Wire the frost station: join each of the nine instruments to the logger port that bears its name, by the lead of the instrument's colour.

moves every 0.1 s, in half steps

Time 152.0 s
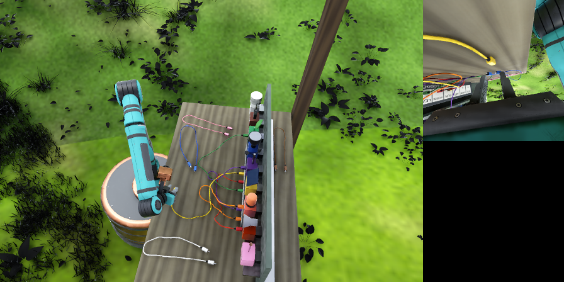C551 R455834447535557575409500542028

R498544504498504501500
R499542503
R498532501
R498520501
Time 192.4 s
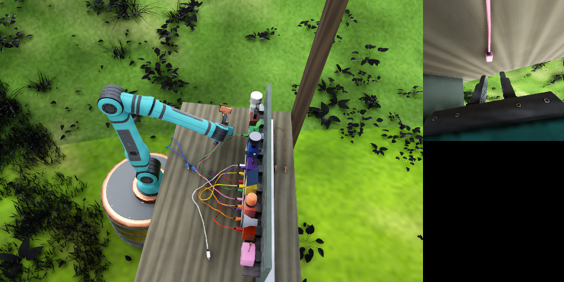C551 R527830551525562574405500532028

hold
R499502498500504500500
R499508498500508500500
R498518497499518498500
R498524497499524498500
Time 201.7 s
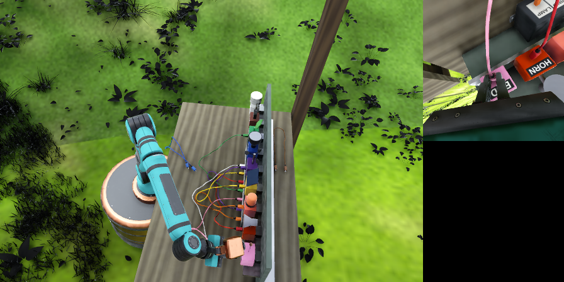C551 R527801353580559509512469594013

R516498499
R518498498
R518498498
R516498499
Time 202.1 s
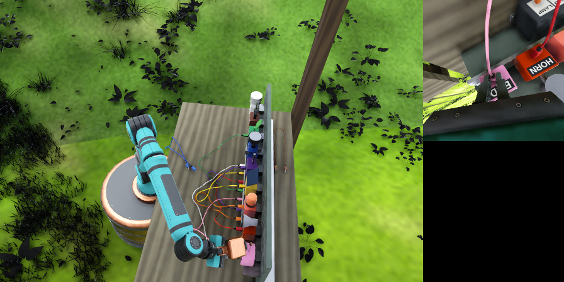C551 R529801353580559510512469594013

R499498503500500500500
R499498503499500498500
hold
R501498502
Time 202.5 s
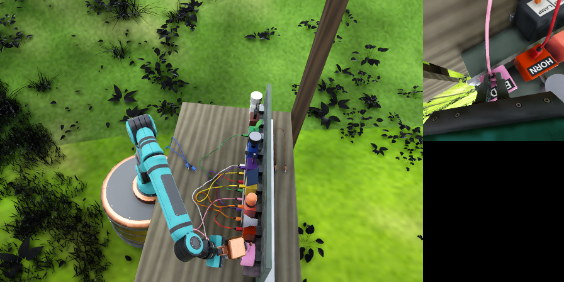C551 R529801353580559510512469594013

hold
hold
R499496503
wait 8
R497496502500500500515
hold
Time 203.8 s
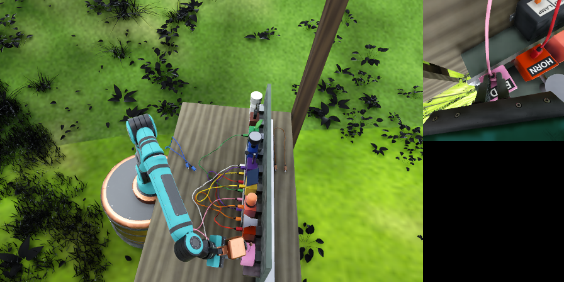C551 R529801353580559510512469594025

hold
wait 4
R497492502
R490488504499502498500
R475478506
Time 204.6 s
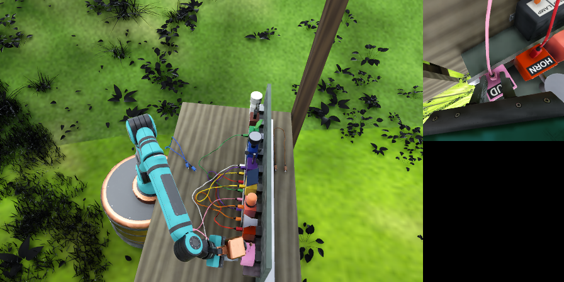C551 R528801353580559509512469594028

R456472509498500501500
R433468510500498504500
R418472512501500509500
R410476512500506512500
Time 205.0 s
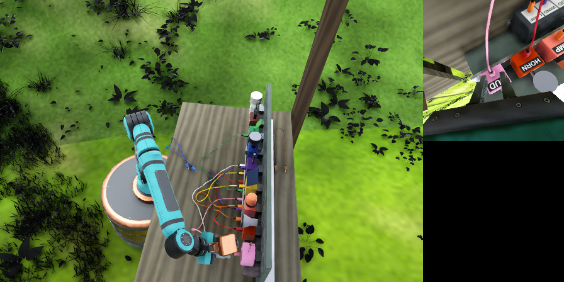C551 R518796354579560509512469594028

R416482513498514515500
R431490511495528518500
R450494511493540519500
R465498508491552520500
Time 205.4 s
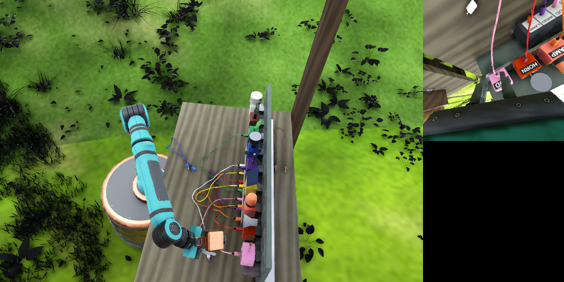C551 R506795356573568498528473592028

R472500508491558520500
R475504506491560520500
R477510508492562517500
R478518507489562512500
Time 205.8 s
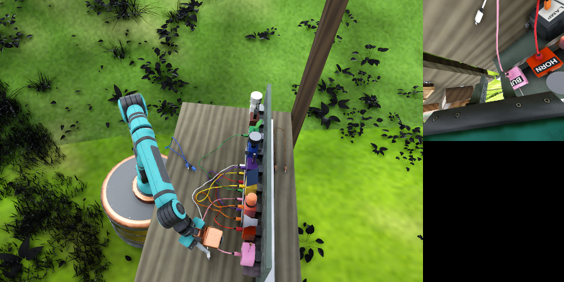C551 R501796357559575471561481577028

R480526506484562508500
R480534506480560506500
R480538506479558504500
R483538506479552504500
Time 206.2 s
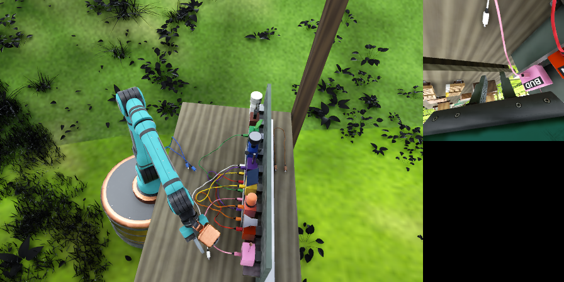C551 R497802357541573445585491551028

R484536505481548503500
R487538506482544505500
R487550506484542505500
R489562505484536505500
